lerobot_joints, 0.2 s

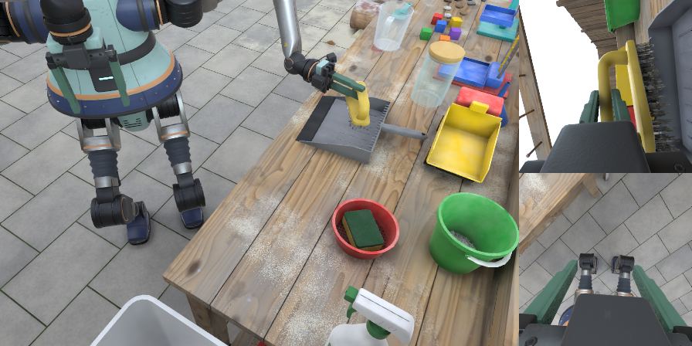R joints 124 3 -96 72 -56 97 -111, 410 30 299, 0 0 -100, 0 -100 0, 80. L joints 66 117 -120 111 -67 -58 67, 304 656 140, 85 53 4, 0 7 -100, 17. Torso joints 230. Camera 1026 183 731, -64 17 -75, 25 97 1
{"right_j1.pos": 124.3, "right_j2.pos": 3.0, "right_j3.pos": -95.7, "right_j4.pos": 72.0, "right_j5.pos": -56.3, "right_j6.pos": 97.0, "right_j7.pos": -110.6, "right_grip.pos": 100, "left_j1.pos": 66.0, "left_j2.pos": 117.1, "left_j3.pos": -119.5, "left_j4.pos": 111.2, "left_j5.pos": -66.6, "left_j6.pos": -58.4, "left_j7.pos": 66.5, "left_grip.pos": 22, "t1.pos": 230.1}

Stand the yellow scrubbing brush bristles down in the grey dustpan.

{"right_j1.pos": 124.2, "right_j2.pos": 3.0, "right_j3.pos": -95.7, "right_j4.pos": 72.0, "right_j5.pos": -56.3, "right_j6.pos": 97.0, "right_j7.pos": -110.6, "right_grip.pos": 100, "left_j1.pos": 66.1, "left_j2.pos": 116.2, "left_j3.pos": -120.5, "left_j4.pos": 110.5, "left_j5.pos": -66.6, "left_j6.pos": -59.4, "left_j7.pos": 66.8, "left_grip.pos": 0, "t1.pos": 230.1}
